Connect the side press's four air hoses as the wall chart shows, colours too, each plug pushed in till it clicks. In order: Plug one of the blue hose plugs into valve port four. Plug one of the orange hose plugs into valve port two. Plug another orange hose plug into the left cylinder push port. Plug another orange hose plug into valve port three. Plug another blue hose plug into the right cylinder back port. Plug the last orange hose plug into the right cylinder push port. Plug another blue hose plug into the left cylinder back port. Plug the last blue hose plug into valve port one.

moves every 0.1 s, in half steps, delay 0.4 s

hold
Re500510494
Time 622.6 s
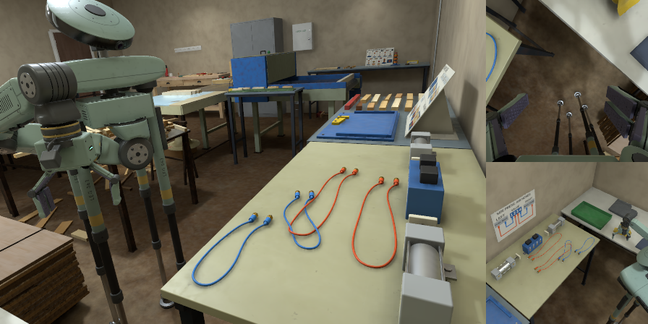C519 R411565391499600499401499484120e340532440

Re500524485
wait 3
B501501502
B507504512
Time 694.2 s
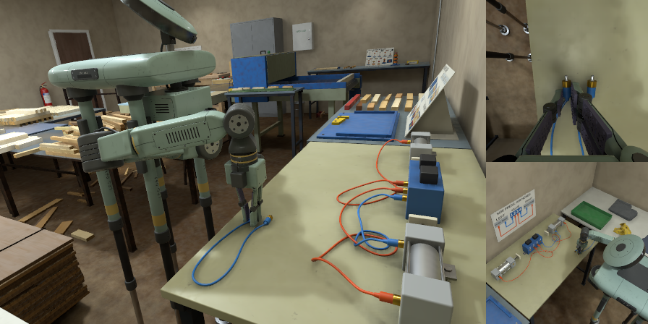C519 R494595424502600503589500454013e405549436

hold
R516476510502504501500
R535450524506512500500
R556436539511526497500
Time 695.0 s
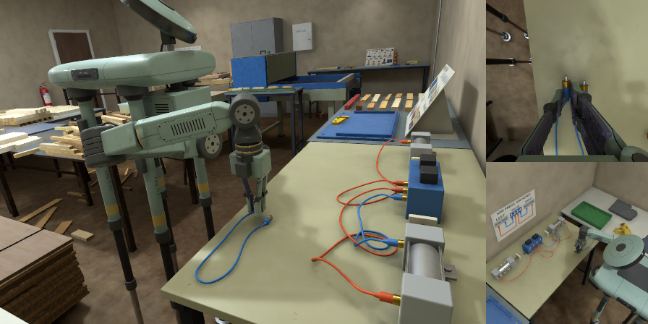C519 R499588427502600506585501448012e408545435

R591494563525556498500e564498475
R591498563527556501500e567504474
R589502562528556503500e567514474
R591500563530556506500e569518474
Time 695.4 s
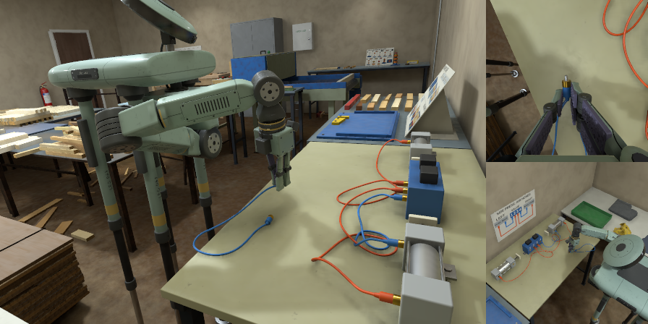C519 R517578440509598517562508422012e421535431

R589500562530554506500e564510484
R589500562529552508500
R591500563531550508500
R595498564530550510500e577512491
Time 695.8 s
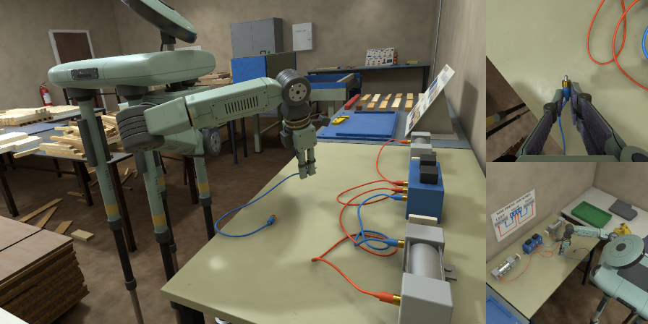C519 R536578454516594530525526407012e436535426

R597500564530546512500e583518492
R600500567528542511500e586508502
R602500570524536510500
R602498570515522506500
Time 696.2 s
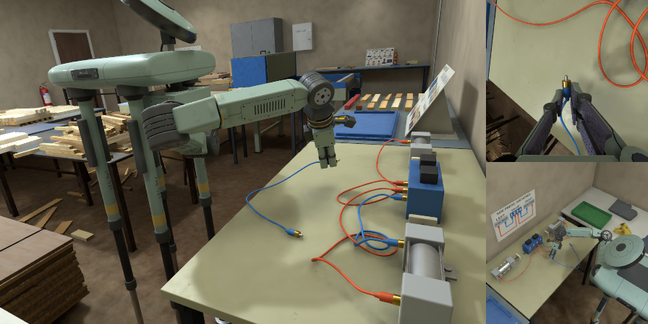C519 R555578467523587543488546412012e451534424

R602500568
R605504566
R608508563
R610524545
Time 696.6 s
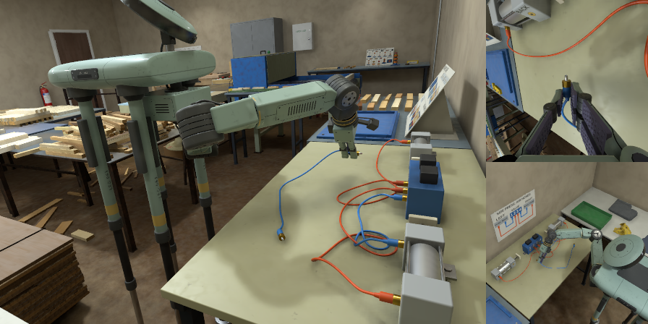C519 R577577482528581551460559430013e470536425

R608542522
R582548501
R554542489
R526524488
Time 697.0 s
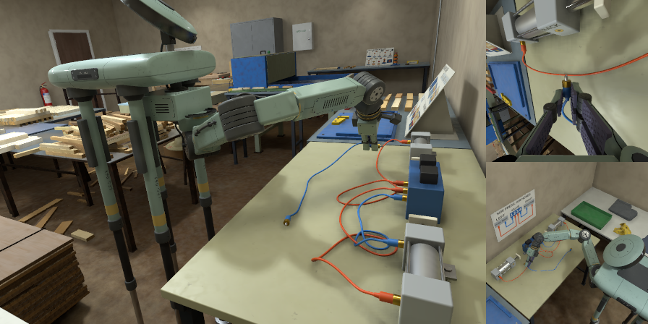C519 R599578496528580552459559431013e494535433

R508510492
hold
hold
hold
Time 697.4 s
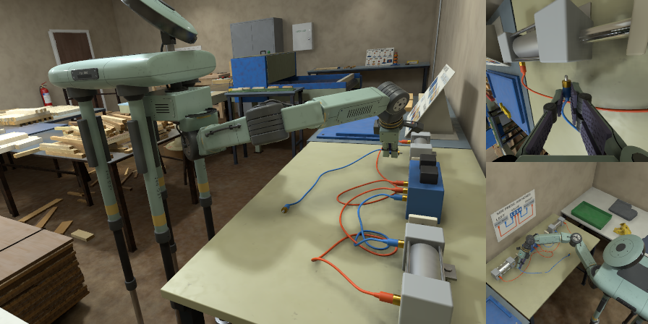C519 R614586497529580552459560431013e509541440

hold
hold
R504500499
R507500498
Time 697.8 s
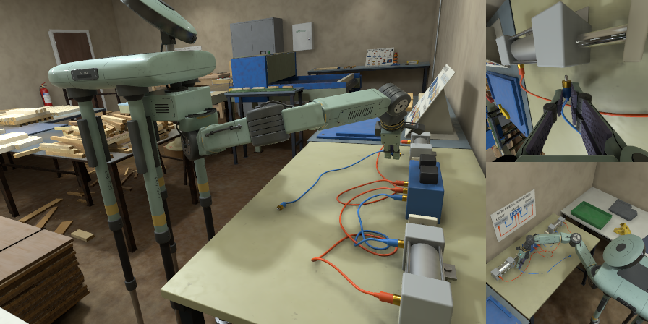C519 R615587496530580552459559431013e510542440

R509500496
R510500494
R510500494
R510500492
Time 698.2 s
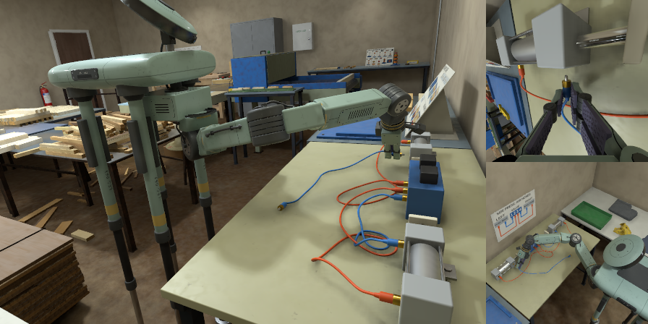C519 R615587496530580552459559431013e510542440

R510500494
R512500495
R512500495
R512500493
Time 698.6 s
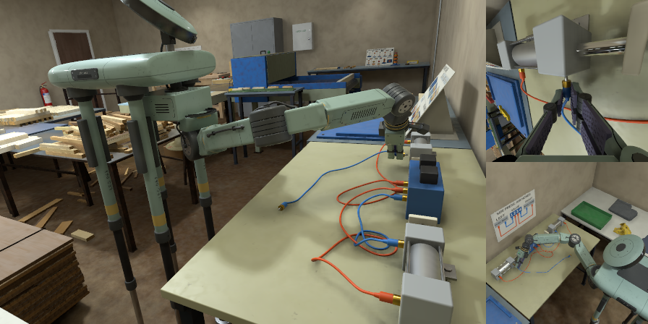C519 R617587495530580552459559431013e512543441

R515500491501502498500
R517500490
R520500489
R522502487
